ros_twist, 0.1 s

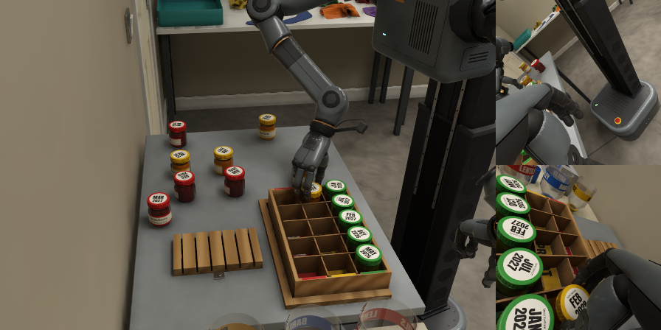R 379 27 84, 0 -1 -100, 89 46 -1, 47, tips 17 13 124, 26 77 125, 6 77 125, -13 42 56. L 261 440 128, 0 0 -100, 30 95 0, 60, tips 16 -8 124, 27 -85 125, 6 -85 125, -13 -40 67. Camera 956 889 793, -36 -77 -53, -91 42 0

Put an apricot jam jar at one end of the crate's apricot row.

right_twist: {linear: {x: 0.000, y: 0.000, z: 0.000}, angular: {x: 0.00, y: 0.00, z: 0.00}}
right_gripper: {position: 0.033}
right_thumb: {thumb_x: -0.013, thumb_y: -0.199, thumb_z: 0.030}
right_index: {index_x: 0.010, index_y: 0.078, index_z: 0.012}
right_middle: {middle_x: 0.000, middle_y: 0.111, middle_z: 0.029}
right_ring: {ring_x: 0.000, ring_y: 0.000, ring_z: 0.000}
left_twist: {linear: {x: 0.000, y: 0.000, z: 0.000}, angular: {x: 0.00, y: 0.00, z: 0.00}}
left_gripper: {position: 0.060}
left_thumb: {thumb_x: 0.000, thumb_y: 0.000, thumb_z: 0.000}
left_index: {index_x: 0.000, index_y: 0.000, index_z: 0.000}
left_middle: {middle_x: 0.000, middle_y: 0.000, middle_z: 0.000}
left_ring: {ring_x: 0.000, ring_y: 0.000, ring_z: 0.000}
